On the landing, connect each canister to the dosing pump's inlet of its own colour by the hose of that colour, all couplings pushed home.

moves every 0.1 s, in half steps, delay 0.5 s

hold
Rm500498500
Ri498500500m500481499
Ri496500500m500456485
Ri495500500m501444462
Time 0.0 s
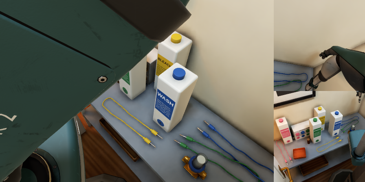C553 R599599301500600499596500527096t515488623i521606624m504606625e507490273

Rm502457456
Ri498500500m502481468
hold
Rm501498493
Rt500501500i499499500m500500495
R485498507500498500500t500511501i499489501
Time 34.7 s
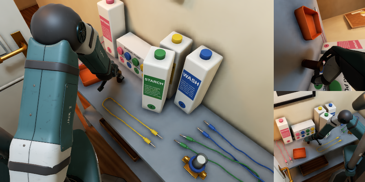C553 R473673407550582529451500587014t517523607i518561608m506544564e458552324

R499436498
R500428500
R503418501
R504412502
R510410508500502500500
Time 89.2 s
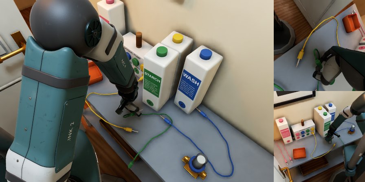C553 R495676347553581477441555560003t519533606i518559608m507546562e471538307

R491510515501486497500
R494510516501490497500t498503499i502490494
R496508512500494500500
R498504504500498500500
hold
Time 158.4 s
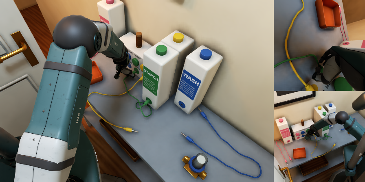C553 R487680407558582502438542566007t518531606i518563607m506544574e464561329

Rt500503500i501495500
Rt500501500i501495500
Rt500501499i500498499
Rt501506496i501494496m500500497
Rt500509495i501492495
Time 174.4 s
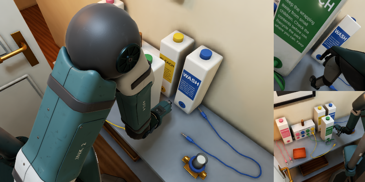C553 R522667342515595527572471563042t515507618i515586620m506544574e487538297

hold
hold
hold
R494500506497496499500
R490500514497494499500
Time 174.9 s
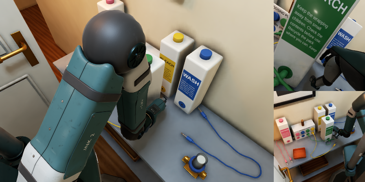C553 R517670349514592537571465561042t515507618i515586620m506544574e488545305

R484498522500492500500
R478498529503492501500
R471500533505494504500
R465502534507494507500
R463502538507494507500t506500500
R461502539507494507500t508499500i503499500
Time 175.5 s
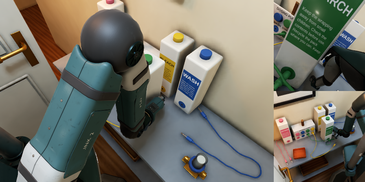C553 R515670351513592537569465563042t515507618i515586620m506544574e487545306

R463500538508494509500t510499500
R463500538508494509500t511499500
R463500538509494506500t511499500i503498500
R464502537509496506500t511499500i503498500
R470500534507496507500t511499500i504498500
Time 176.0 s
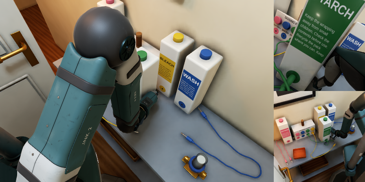C553 R509670359508591542567465565042t509508618i513587619m506544574e484546309

R473500529506496506500
R477500524505496504500i504499501
R483500518
Rt508500500
R494500509501500502500i502500501
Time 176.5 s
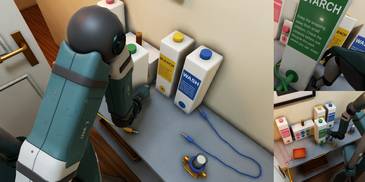C553 R500670367500588548567465565042t513507618i514586619m506544574e479548314

hold
Rt506500500
hold
Rt504501500i500501500
R501498502t503501499
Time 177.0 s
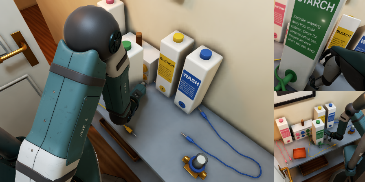C553 R496670372496586550567465566042t517507618i516586619m506544574e477549316

Rt502501499i499501500
Rt501501499
R501500502500500500500t500501500i499500500
R497500507498498497500t499500500
R494500513497494495500t498500500
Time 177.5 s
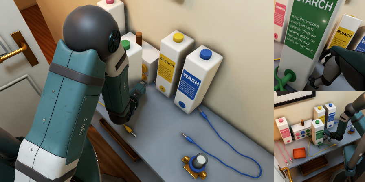C553 R495671372496586550567465566043t519507619i517586620m506544574e477549316

R490498518495492492500
R486500523493490493500t499500500
R485500521493490493500
R488500518497492495500i502501500
R490500511498496497500i503500500
Rt502499501
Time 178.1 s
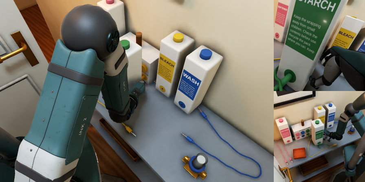C553 R495670374496587549564465568042t517508618i514585619m506544574e476548316

Ri503500500
Ri503499500
Rt502499500
hold
hold
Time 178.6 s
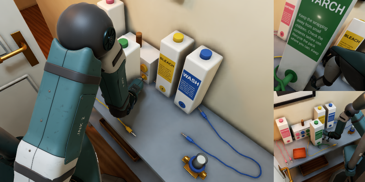C553 R493670377498589545559465573042t514508618i514587619m506544574e474548316

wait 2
Ri501499500
R502498496
R512494490500504500500
R525490479498508501500t500506495i500491489
R536486467498512504500t500513488i500488488
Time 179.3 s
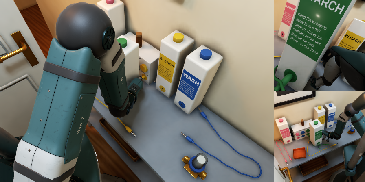C553 R493670377497589545558465573043t516507619i516587619m506544574e474547316

R540484455495516508500i500490491
R536486441486520516500t500508493i499498497
R532488434480524525500t500500497i500498499
R532490434479524526500t500501499i500497499
R530492440482524524500t501509497i502489496m500500498
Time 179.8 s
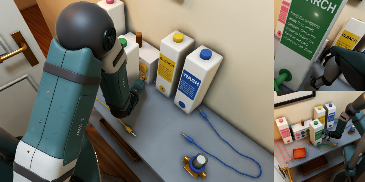C553 R496669374498590544561466571036t516510616i517580614m506544574e475546315

R527494449484522520500t500501500i500499500m499500500
R522494460486518516500i499503501
R517494470490512511500t500496501i499506502m500500501
R511496481494508506500
R507498488498504504500
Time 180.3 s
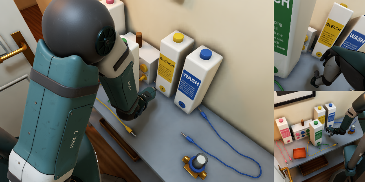C553 R504666360491593535577484562024t516519606i517573607m506544574e477537303

hold
R502500499
hold
R500500500500500500500
R500500500
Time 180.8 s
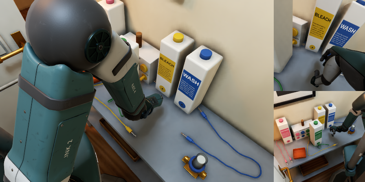C553 R508665350483595527586501551022t516521606i517573607m506543574e477532295

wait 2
R505498490497508507500
R510494479494518516500
R516492466492530524500
R520490454489538531500
R523488447487544535500
R524488444485548536500
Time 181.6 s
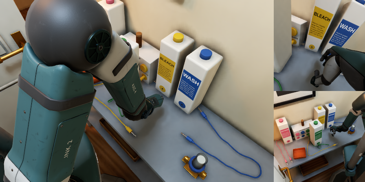C553 R508665350482595527587502550023t517520606i517573607m506543574e477532295

R525490443485550536500
R526490445486550533500
R524490444485552531500
R524488444483552530500
R524488444483552530500
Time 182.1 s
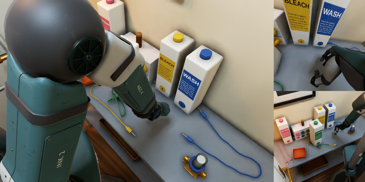C553 R512662339467590527594529519023t517520606i517573607m506544574e477529288

R524490444482552528500
R524490444482552528500
R521488444480554527500
R519488445480554527500
R519488448479552526500
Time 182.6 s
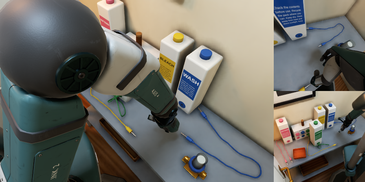C553 R517659326456583535579554471023t517520606i517573607m506544574e478527281

R518492458477550527500
R518500469472548527500
R517512494469542529500
R519524519465534530500
R518536543462526529500
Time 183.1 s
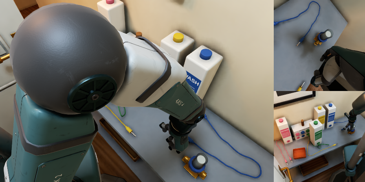C553 R523656311455578543539561431023t517520606i517573607m506544574e483528278

R518544557461518528500
R517548563463512524500
R517550560465508520500
R523548550471508514500
R527546538476508511500
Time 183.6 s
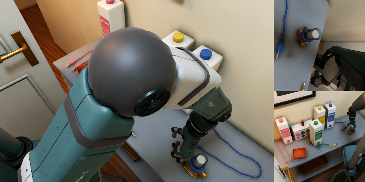C553 R528658308451578539494542409023t517520606i517573607m506544574e496537282

R527540523482506509500
R528534513489506505500
R524524504494506502500
R518516498
R511510498
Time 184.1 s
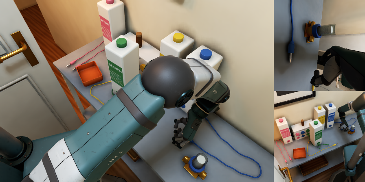C553 R532670323440577519479508402023t517520606i517573607m506544574e511564301

hold
hold
hold
hold
R512502497499502498500
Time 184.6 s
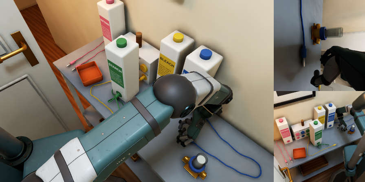C553 R538678325437576516475499403023t517520606i517573607m506544574e517580305

R526506495499506498500
R541510493500508496500
R547514491500510496500
R541520493498508497500
R529528493499506498500
R515530497
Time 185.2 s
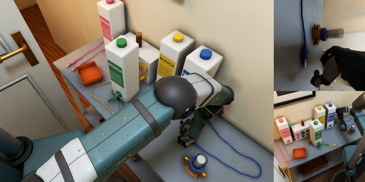C553 R540678325438577517474500404023t517520606i517573607m506544574e517582304

R506528498
R500524500
R500516500t500505500i500495500
R500508500
Ri501495500
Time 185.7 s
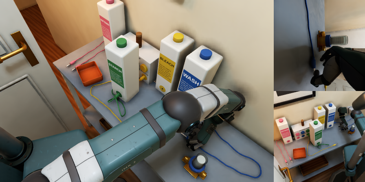C553 R549683323441578520467499406023t517520606i517573607m506544574e522592301

Ri501495500
Rt501502500i501495500
Ri500495500
Rt500503500i500495500
Rt500503500i500495500
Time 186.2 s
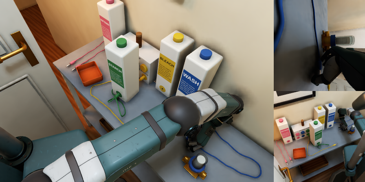C553 R550688323441578520467500406017t517524606i517569607m506543574e522597301

Rt500504500i500495500
Rt500504500i500495500
Ri500497500
Rt501506497i501494496m500500499
Rt502513493i503488492m500500497
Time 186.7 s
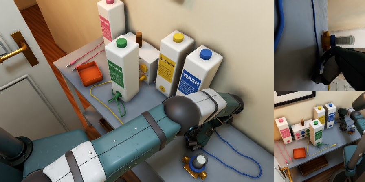C553 R550688323441579520467500406010t517528606i518562608m506543574e522597301

Rt503518489i504483488
R500500500498502497500t502515491i503485491m500500497
R500500500493514481500t502513493i501486493m500500497
R498498501484526465500t501509496i502489496m500500497
R497498499479536456500t500507497i502491497m500500497
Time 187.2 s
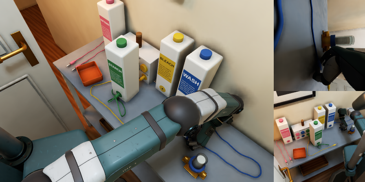C553 R550688323442579520467500406004t517531606i518558607m506543574e522597301

R498498501478538459500i502491496m500500497
R498500501479534468500m500500497
R499500503483528478500
R501500502491516487500t501508495i501490494m500500497
R500502500497506495500t502510494i502488493
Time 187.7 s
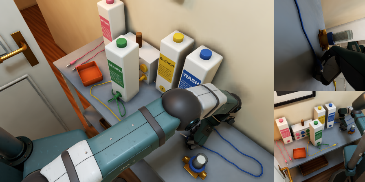C553 R550688323454587520458499409003t519533606i518558607m506544569e521590301

Rm500501498
Ri500488493
R500500500i496488492m500501499
hold
Rt503507496i502489494
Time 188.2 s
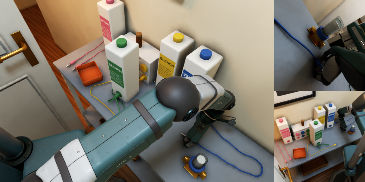C553 R551688323484598514435500424002t517533606i519558608m506544565e518580302

Rt502506497i502490495
R500496500
R500486500
R498474501503498501500
R498458501504496500500
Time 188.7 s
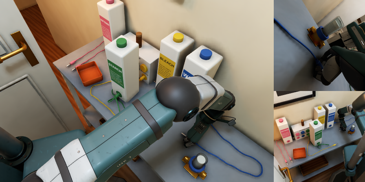C553 R551688323484598514435500424002t518534606i518558608m506545563e518580302

R496448500507492500500
R489442502514482500500
R486444504522474500500t500508496i502489494
R482456505528466499500t501510495i503487493
R480472506532458498500t501512493i503486491
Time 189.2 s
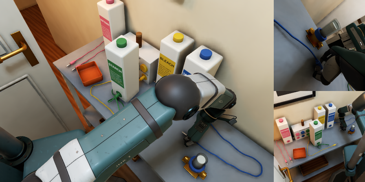C553 R551685323483598515436501424003t519533606i518558608m506545563e517578302

R478484507535452499500t501514492i503484490
R478492507535448499500t502516491i504482489
R480496506536446496500t502517491i504481488
R482498505534444494500
R482496505532442494500t502515492i504484490
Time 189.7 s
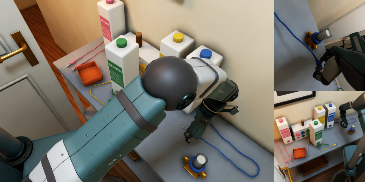C553 R547671325480594528453516413003t518533606i518558608m506545563e512562298

R483496504529442493500t501513493i503485491
R484498501526440493500t502514492i504484490
R486498500523440492500t501512494i503486492
R487498499521440491500t501508496i502490494m500501499
R488498500521438491500
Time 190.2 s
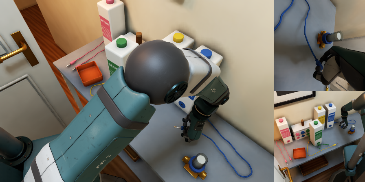C553 R541670327464583543499545411002t518534606i518558608m506545563e505550294

R488498500518438491500t501506497i502491495
R489500502515438490500t500507496i502489494
R491500504514436489500m500499501
R492500505512436490500
R491500508510436489500
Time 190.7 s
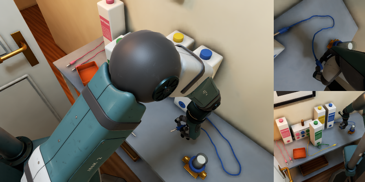C553 R537669327449577538542561433003t518533606i518558608m506545562e500544291

R492500510508436490500
R491502513507436488500
R493502514505436490500
R493502514504436488500
R494504513503444491500
